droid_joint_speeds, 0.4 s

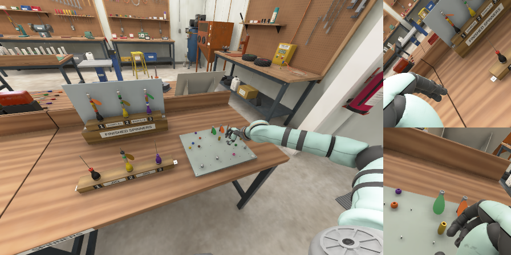R joints 38 87 -46 103 71 -38 83, 536 -391 75, 16 40 -90, 92 -38 0, 14, tips 14 21 90, 14 58 91, 5 36 62. L joints -35 84 80 132 130 -105 64, 307 401 318, 0 0 -100, -100 0 0, 81, tips 13 10 103, 18 -89 104, 3 -90 105. Torso joints 227. Base. Head -20 32. Camera 152 -31 550, 72 -29 -63, -34 -94 5

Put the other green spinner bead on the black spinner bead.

[-0.15, 0.00, -0.10, -0.52, 0.30, 0.41, -0.54, 0.82, 0.000, 0.000, 0.000, 0.000, 0.000, 0.000, 0.000, 0.000, 0.000, 0.00, 0.00, 0.00, 0.00, 0.00, 0.00, 0.00, 0.00, 0.000, 0.000, 0.000, 0.000, 0.000, 0.000, 0.000, 0.000, 0.000, 0.000, 0.000, 0.000, 0.000, 0.00, 0.00]
